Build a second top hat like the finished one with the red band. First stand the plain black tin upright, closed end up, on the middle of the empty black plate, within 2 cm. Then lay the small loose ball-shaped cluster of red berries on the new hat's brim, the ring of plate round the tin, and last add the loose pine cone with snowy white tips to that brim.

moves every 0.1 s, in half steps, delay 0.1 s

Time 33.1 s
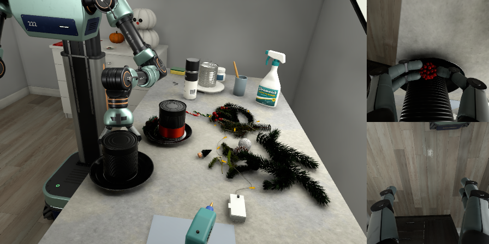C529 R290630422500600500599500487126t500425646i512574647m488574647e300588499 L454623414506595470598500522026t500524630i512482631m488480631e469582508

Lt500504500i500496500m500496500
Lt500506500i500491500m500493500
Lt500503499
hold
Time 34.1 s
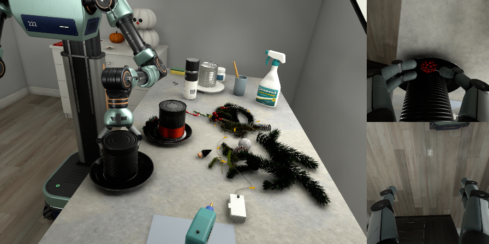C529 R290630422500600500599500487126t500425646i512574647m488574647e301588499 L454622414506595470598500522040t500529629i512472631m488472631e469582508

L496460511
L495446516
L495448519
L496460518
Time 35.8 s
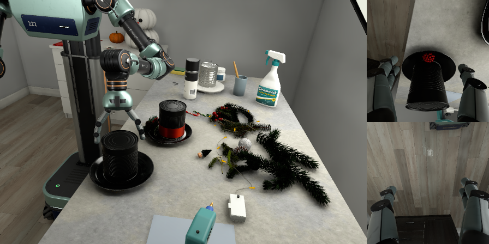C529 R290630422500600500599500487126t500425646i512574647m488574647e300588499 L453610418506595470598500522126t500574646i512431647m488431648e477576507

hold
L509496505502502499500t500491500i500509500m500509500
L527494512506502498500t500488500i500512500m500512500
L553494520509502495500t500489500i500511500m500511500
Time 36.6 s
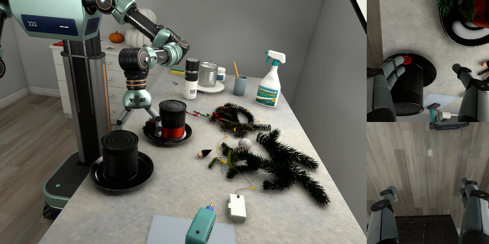C529 R291630422500600500599500487126t500425646i512574647m488574647e300588499 L472609423509597480598494518096t500559646i512446647m488445647e491559510

L609490509512500496500t500493500i500512500m500511500
L608492505510498497500t500492500i500512500m500511500
L606492503508498497500t500492500i500512500m500512500
L608490502506498498500t500491500i500505500m500505500
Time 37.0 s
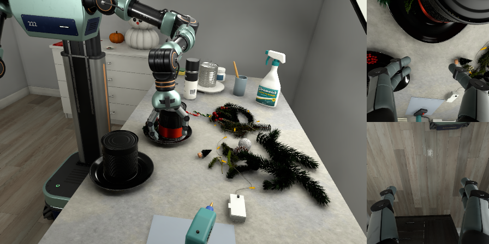C529 R290630422500600500599500487126t500425646i512574647m488574647e300588499 L495608424511599488598491518074t500550646i512460647m488458647e500540510

L611490503505498496500t500491500i500505500m500505500
L606490503503498498500t500491500m500504500
L608490505500496497500t500491500
L609490509499496496500t500498499i500504499m500504499
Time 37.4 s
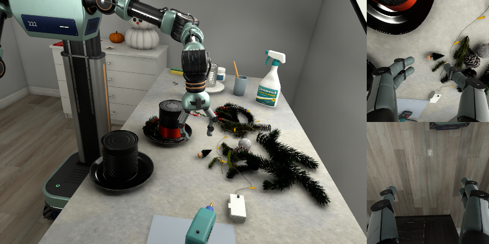C529 R291630422500600500599500487126t500425646i512574647m488574647e300588499 L519607424513599491598489519058t500540646i512466647m488465647e500538508

L605490512496496495500t500498500i500501500m500501500
L605488512494496495500t500497500i500502500m500502500
L601486513492496493500t500493499i500503500m500504500
L581490513t500498500i500499500m500499500
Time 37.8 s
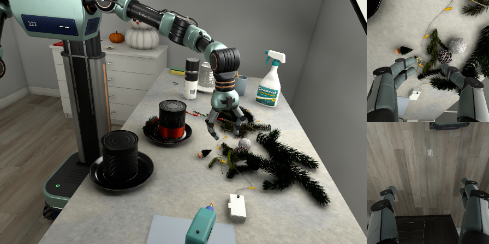C529 R291630422500600500599500487126t500425646i512574647m488574647e300588499 L541605426515598489597488522051t500536646i512468647m488467647e499540505

L556492510496498495500
L531494507
L514494505m500499500
hold
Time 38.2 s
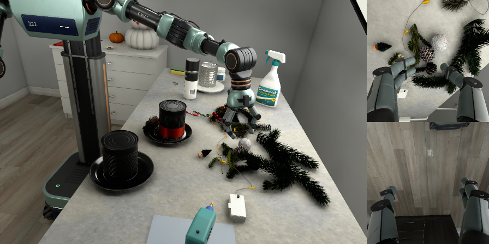C529 R291630422500600500599500487126t500425646i512574647m488574647e300588499 L553604427517598487596487523050t500534646i512467646m488467647e497542500

L497496502499500498500
L497496502
hold
hold
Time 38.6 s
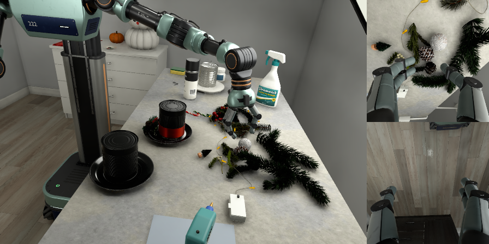C529 R290630422500600500599500487126t500425646i512574647m488574647e300588499 L553604427517598486596486523051t500534646i512467646m488467647e497542501

L498498504500510500500t500502500i500498500m500498500
L500500503500524500500
L502510503500534500500
L502522503499538498500
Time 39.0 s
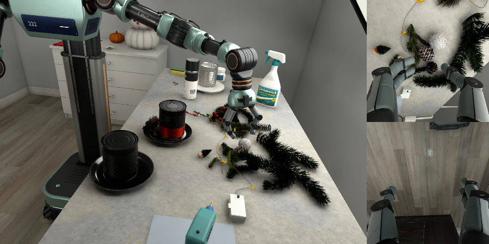C529 R290630422500600500599500487126t500425646i512574647m488574647e300588499 L553605427515598484599486509054t500536646i512465646m488465647e497542500

L501538502497524500500
L501546502
L499544498500502500500
L499536498
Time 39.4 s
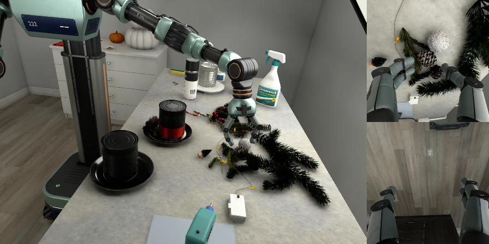C529 R291630422500600500599500487126t500425646i512574647m488574647e300588499 L554613427513597482599486498054t500536646i512465646m488465647e495545498

L500530500
L501524502
L498514501
L497504502
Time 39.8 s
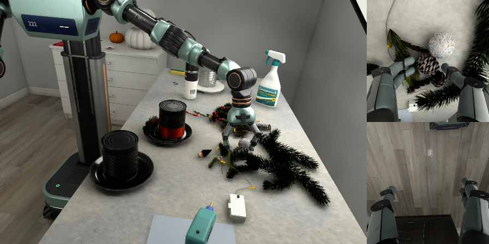C529 R291630422500600500599500487126t500425646i512574647m488574647e300588499 L554620426513598482599487498053t500536646i512466646m488465646e491548493

hold
hold
Lt500496500i500504501
Lt500495500
Lt500495500i500505500
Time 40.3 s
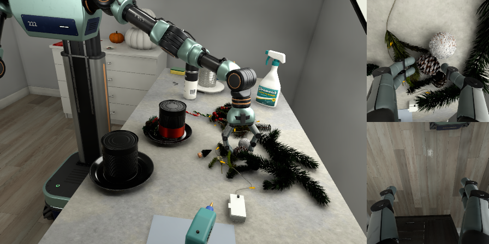C529 R290630422500600500599500487126t500425646i512574647m488574647e300588499 L554620426513597482599487498051t500535646i512467647m488466646e491549493

Lt500494500i500506500
Lt500494500i500506500
Lt500498499i500502499m500501500
Lt500496499i500504499m500504500
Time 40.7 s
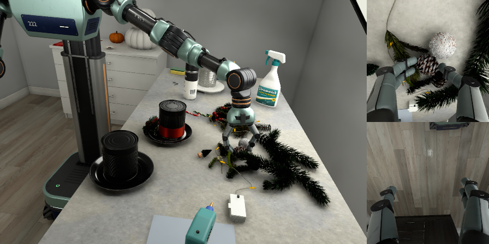C529 R290630422500600500599500487126t500425646i512574647m488574647e300588499 L554620426513597482599487498045t500530646i512470647m488466646e491549493

Lt500495498i500505498
L500498503t500494499m500505500
L498484504
L498464507t500496500i500504500m500504500
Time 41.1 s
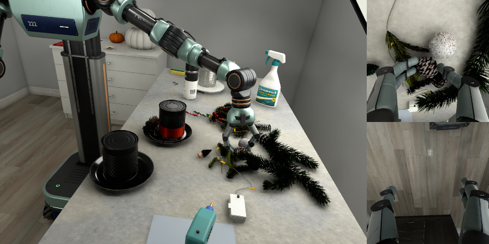C529 R290630422500600500599500487126t500425646i512574647m488574647e300588499 L554620426513598482599487498039t500527645i512473646m488469646e491549493

L496442508t500496499i500504500m500504500
L495430509500498500500t500495499i500505500m500504500
L493438508t500499501i500501501m500502501
L495458506t500498501i500503501m500504500
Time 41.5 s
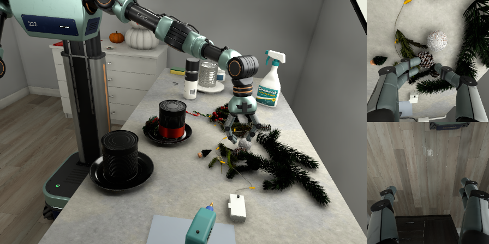C529 R291630422500600500599500487126t500425646i512574647m488574647e300588499 L554608427514597482599486499029t500522644i512478646m488473646e495544499

L495482504500500500500t500498501i500503501m500504500
Lt500496500i500505500m500505500
Lt500496500i500505500m500505500
Lt500496500i500505500m500505500
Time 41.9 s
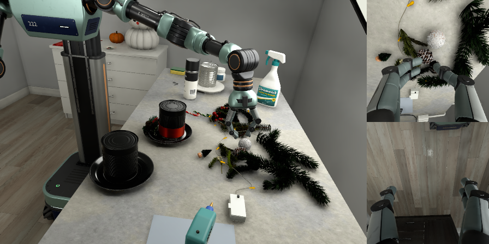C529 R290630422500600500599500487126t500425646i512574647m488574647e300588499 L553605427514597482599486499022t500519645i512482647m488477647e497541501

Lt500496500i500505500m500505500
Lt500496500i500505500m500505500
Lt500496500i500505500m500505500
Lt500496500i500505500m500505500
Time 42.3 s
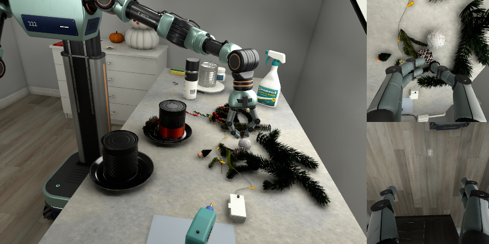C529 R290630422500600500599500487126t500425646i512574647m488574647e300588499 L553605427514597482599486499012t500514645i512487647m488483647e497541501

Lt500496500i500505500m500505500
Lt500496500i500505500m500505500
Lt500496501i500505500m500505500
Lt500505501i500494500m500498500
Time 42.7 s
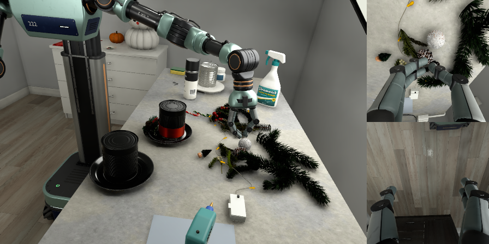C529 R291630422500600500599500487126t500425646i512574647m488574647e300588499 L553605427514598482599486499002t500509645i512493647m488489647e497541501

Lt500514500i500485500m500489500
Lt500522500i500476500m500480500
Lt500523500i500476500m500477500
hold
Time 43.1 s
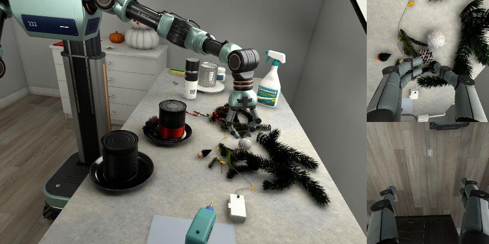C529 R291630422500600500599500487126t500425646i512574647m488574647e300588499 L553605427514598482599486499031t500525646i512477647m488477647e497541501

L497496502
hold
hold
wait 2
L497496502497490502500t500497500i500502500m500502500
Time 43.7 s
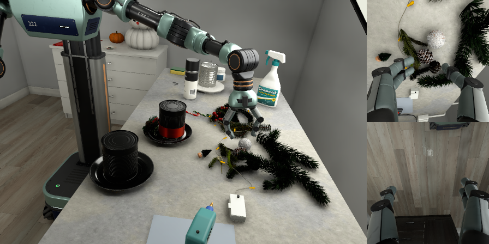C529 R291630422500600500599500487126t500425646i512574647m488574647e300588499 L553605427514598482599486499055t500537646i512464647m488464647e497541501

L497496502493478508500t500494498i500505499m500504499
L496494501490464510500t500498500i500502500m500502500
L494498499487456513500t500501500
L496516498487458513500
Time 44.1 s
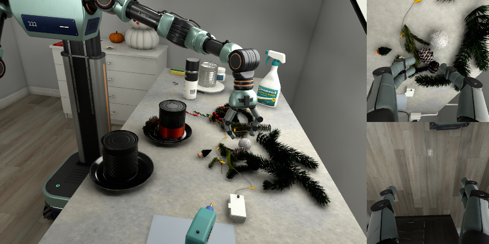C529 R291630422500600500599500487126t500425646i512574647m488574647e300588499 L553605427512597480599491514049t500533645i512467646m488467646e497541502

L498534497489464511500i500499500
L498546494493480508500
L499546496
L499540496
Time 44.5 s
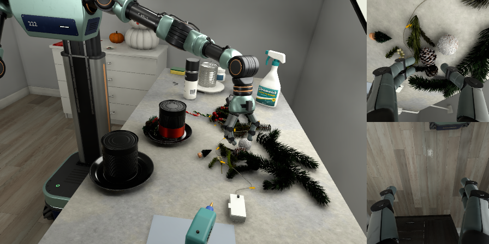C529 R291630422500600500599500487126t500425646i512574647m488574647e300588499 L553611426510597476592500538052t500535646i512466647m488466647e496544500

L500532497500500497500
L500528500
L498526501
L500520503
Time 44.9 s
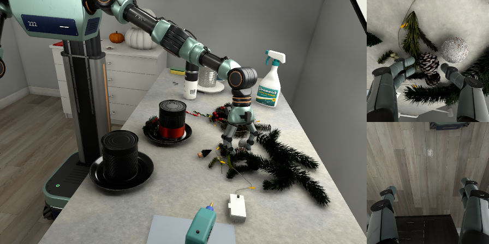C529 R290630422500600500599500487126t500425646i512574647m488574647e300588499 L553619424510597476592500538052t500535646i512465646m488466647e492548494

L500520503
Li500500502
hold
hold
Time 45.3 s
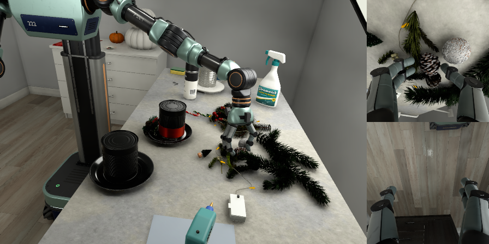C529 R290630422500600500599500487126t500425646i512574647m488574647e300588499 L553619424509596475592501538052t500535646i512466645m488466647e491548492

Li500501503
hold
hold
Li500503501
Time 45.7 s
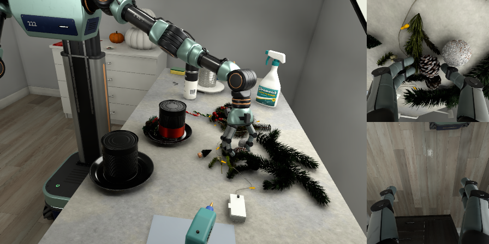C529 R290630422500600500599500487126t500425646i512574647m488574647e300588499 L553621424509597476592501538054t500535646i512463647m488466647e491548492

Li500504501
hold
Li500505501
L502504503496502501500
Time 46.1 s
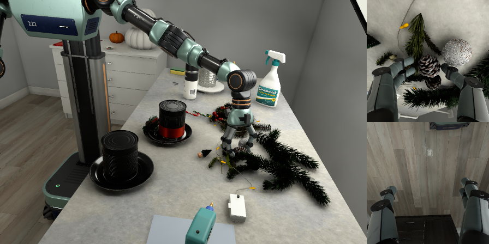C529 R290630422500600500599500487126t500425646i512574647m488574647e300588499 L553620424509597476592501538053t500536646i512464647m488466647e491549492

L504500505487502503500
L505496506482504503500t500499500i500505500
L503492508484504505500
L501490504487504503500i500505499
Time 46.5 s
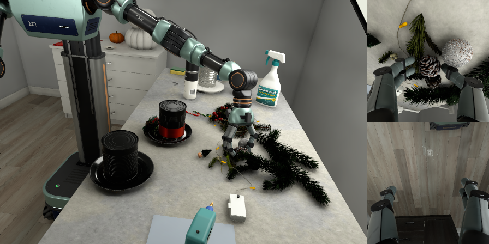C529 R291630422500600500599500487126t500425646i512574647m488574647e300588499 L554620424505594466593508536053t500536646i512466648m488466647e494548498

L497492502493502501500
Li500500499
Lt500499500i500501500m500501500
Lt500495500i500506500m500505500
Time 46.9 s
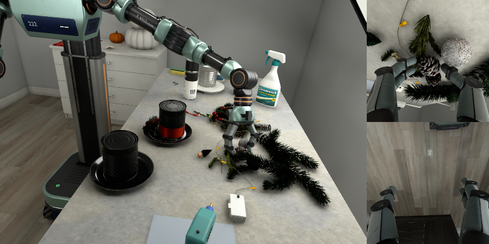C529 R291630422500600500599500487126t500425646i512574647m488574647e300588499 L553619424504593463593509535051t500535646i512469647m488466647e494548500

L498496504i500505500
Lt500495500i500502500m500505500
Lt500501500i500499500m500505500
Lt500499500i500501500m500501500
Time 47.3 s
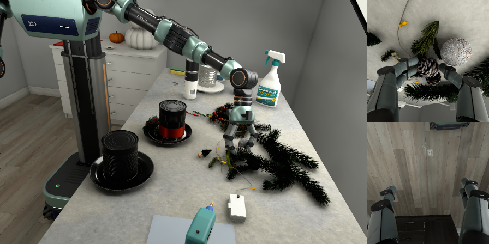C529 R291630422500600500599500487126t500425646i512574647m488574647e300588499 L553619424504593463593509535043t500531646i512473647m488470647e495547500

Lt500495499i500504499m500503499
Lt500490498i500507498m500504499
Lt500489498i500508498m500506499
Lt500491498
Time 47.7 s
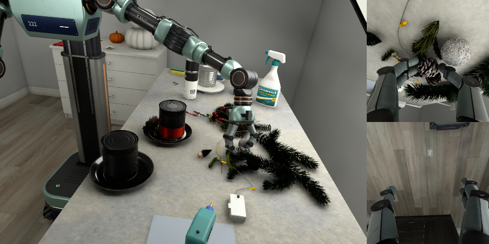C529 R290630422500600500599500487126t500425646i512574647m488574647e300588499 L553619424504593463593509535040t500529645i512474646m488471647e495547500

Lt500491498i500508499m500508499
Lm500508498
hold
hold
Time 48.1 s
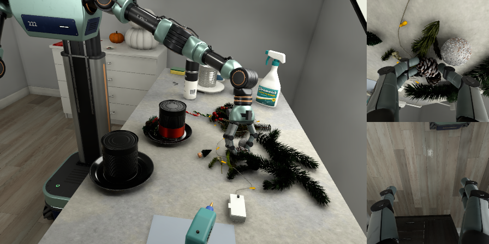C529 R290630422500600500599500487126t500425646i512574647m488574647e300588499 L553619424504593463593510535039t500529646i512475647m488471647e495547500

L500492503
L498482504
L498472504
L496466505t500494499i500504499m500505499
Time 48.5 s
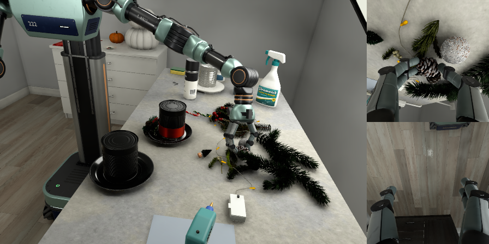C529 R291630422500600500599500487126t500425646i512574647m488574647e300588499 L553617424504593463593510535039t500529646i512475647m488472646e495547501

L494458505
L495448506
L493450508
L493458508
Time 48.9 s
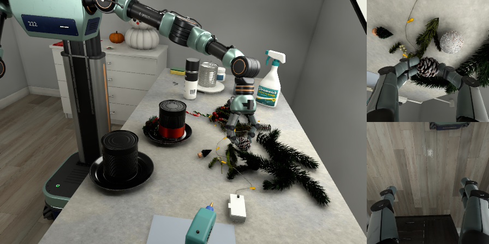C529 R291630422500600500599500487126t500425646i512574647m488574647e300588499 L553609425505593463593509535039t500529646i512475647m488472646e499540506

L494472505
L495486504
hold
hold
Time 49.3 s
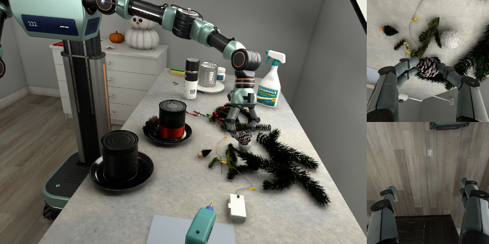C529 R290630422500600500599500487126t500425646i512574647m488574647e300588499 L552604425504593463593509535039t500529646i512475647m488472646e501533508

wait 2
L496496505
hold
L496496505
hold
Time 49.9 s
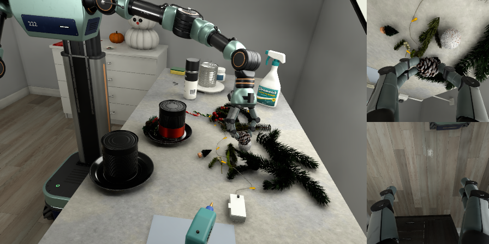C529 R291630422500600500599500487126t500425646i512574647m488574647e300588499 L552605425504593463593509535039t500529646i512475647m488472646e501533508

hold
L494496502500502500500
L480496498500510500500
L463496491501520502500
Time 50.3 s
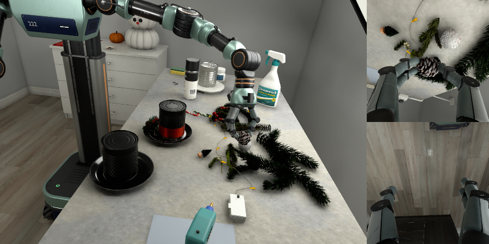C529 R291630422500600500599500487126t500425646i512574647m488574647e300588499 L552605426504593463593509534039t500529646i512475647m488472646e501533508

L438496482503534500500
L418496475503546500500
L405496475504554499500
L398496476502556499500
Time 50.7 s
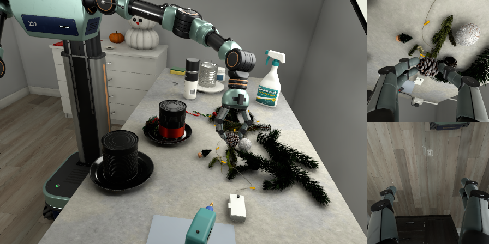C529 R291630422500600500599500487126t500425646i512574647m488574647e300588499 L541605422496594465599509513039t500529646i512475647m488472646e501533508

L396496477500558497500
L398496480500556497500
L395496483499556498500
L397498484496554498500
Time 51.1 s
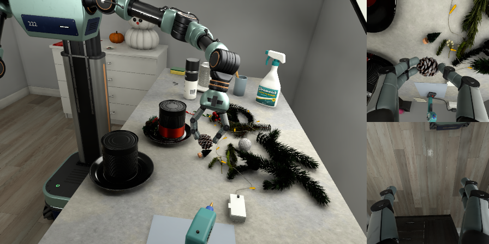C529 R291630422500600500599500487126t500425646i512574647m488574647e300588499 L519604416484594470596507472039t500529646i512475647m488472646e500538507

L398502486495554496500
L395506485495554496500
L399508487495550496500
L405512488495546496500
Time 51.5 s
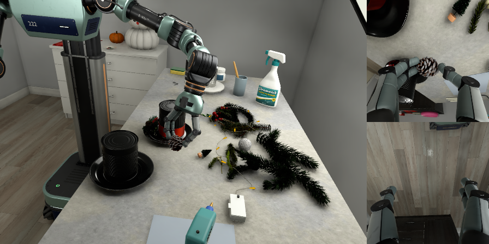C529 R291630422500600500599500487126t500425646i512574647m488574647e300588499 L497605413476594476577504436039t500529646i512475647m488472646e497546505

L423516492496538498500
L441520493497526500500
L464524495499514498500
L475526497499508498500
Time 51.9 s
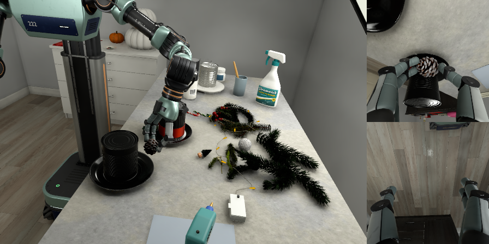C529 R290630422500600500599500487126t500425646i512574647m488574647e300588499 L480610410471594481556500417039t500529646i512475647m488472646e489559500

L485524497
L489522496
L492514499
hold
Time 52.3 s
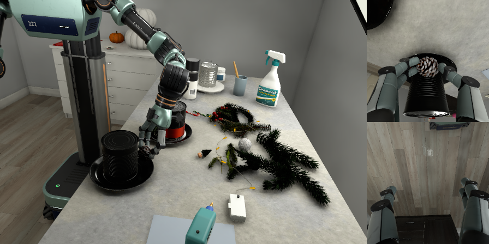C529 R291630422500600500599500487126t500425646i512574647m488574647e300588499 L477615409471594481554500416039t500529646i512475647m488472646e486562499

hold
L500496503
hold
hold
L500498500
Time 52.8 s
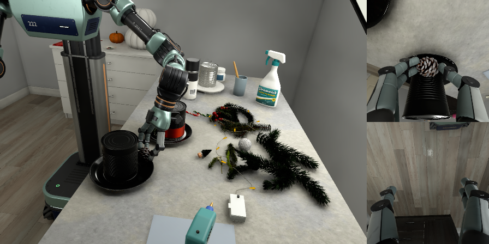C529 R291630422500600500599500487126t500425646i512574647m488574647e300588499 L477616409471594481554500416039t500529646i512475647m488472646e486563499

hold
L501498502
hold
hold
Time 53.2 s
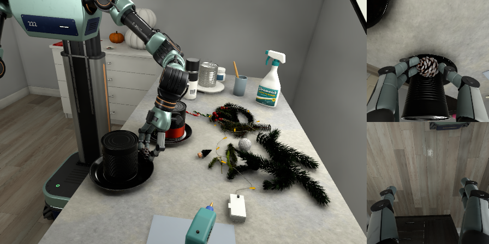C529 R291630422500600500599500487126t500425646i512574647m488574647e300588499 L477616408471594481554500416039t500529646i512475647m488472646e486563499

hold
Lt500497499i500502499m500502499
Lt500501500i500501500m500501500
Lt500502500i500499500m500499500
Lt500503500i500497500m500497500
Lt500503500i500496500m500496500
Lt500507500i500489500m500492500
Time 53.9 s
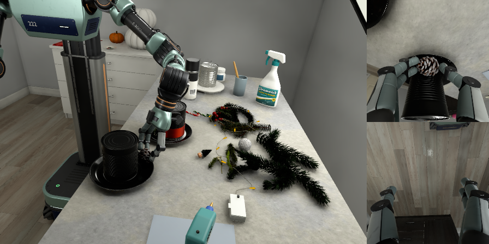C529 R291630422500600500599500487126t500425646i512574647m488574647e300588499 L477616408471594481554500416043t500532646i512474647m488470646e486563499

Lm500494500
Lt500504500
hold
hold
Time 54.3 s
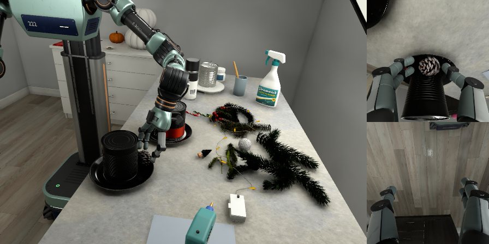C529 R291630422500600500599500487126t500425646i512574647m488574647e300588499 L477616408471594481554500416057t500538646i512464647m488464646e486563499

L500486503
L502470506
L510446510t500508500i500492500m500492500
L517424515t500509500m500491500
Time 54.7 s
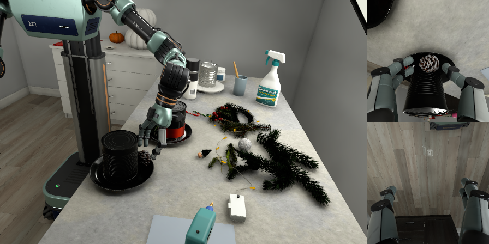C529 R291630422500600500599500487126t500425646i512574647m488574647e300588499 L478612409471594481554500416058t500538646i512463647m488463646e487561499

L525406519i500493500
L528400524
L528402524
L527408522
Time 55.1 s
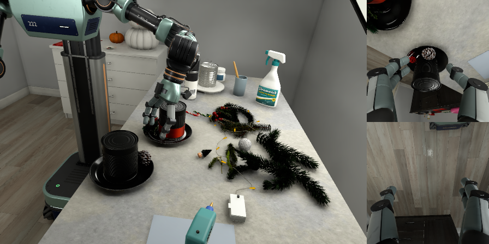C529 R291630422500600500599500487126t500425646i512574647m488574647e300588499 L484593412472594481554499416074t500547646i512455647m488455646e496547502

L522422518
L517444515
L509466511
hold
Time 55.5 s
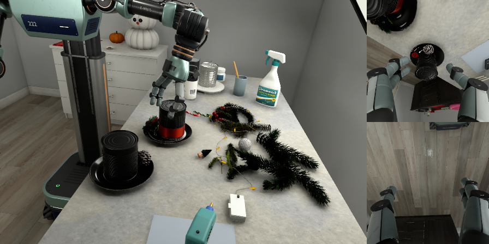C529 R290630422500600500599500487126t500425646i512574647m488574647e300588499 L488579415471594481554500416075t500547646i512455647m488455646e501529506

hold
L498498504
hold
hold
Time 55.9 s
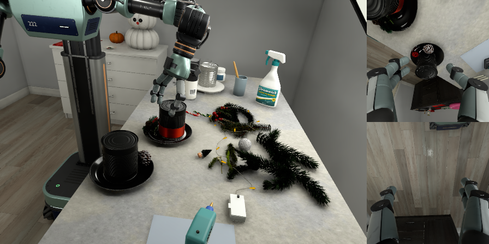C529 R291630422500600500599500487126t500425646i512574647m488574647e300588499 L488578415471594481554500416075t500547646i512455647m488455646e502526506

hold
hold
hold
hold
